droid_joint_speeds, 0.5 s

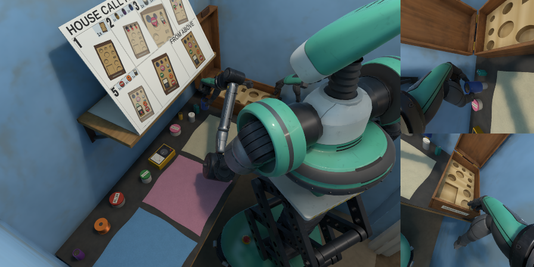R joints 0 32 -4 144 31 -89 12, 379 -181 114, -1 0 -100, 94 34 -1, 96, tips 15 -12 123, 21 106 124, 4 106 125, -13 107 122, -28 104 102. L joints 29 12 -29 119 -14 -103 5, 501 162 138, 6 46 -89, -99 14 1, 17, tips 15 -24 124, 15 -68 125, 6 -45 63, -10 -42 56, -22 -42 51. Torso joints 234. Base. Camera -273 527 912, 60 -26 -76, -42 -91 -3

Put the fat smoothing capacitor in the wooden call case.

[0.00, 0.00, 0.00, 0.00, 0.00, 0.00, 0.00, 0.00, 0.000, 0.000, 0.000, 0.000, 0.000, 0.000, 0.000, 0.000, 0.000, 0.000, 0.000, 0.000, 0.000, 0.000, 0.000, 0.60, -0.21, -0.37, -0.84, 0.17, 0.20, 0.31, 0.98, 0.000, 0.000, 0.000, 0.000, 0.000, 0.000, 0.000, 0.000, 0.000, 0.000, 0.000, 0.000, 0.000, 0.000, 0.000, -0.001, 0.000, 0.000, 0.000]
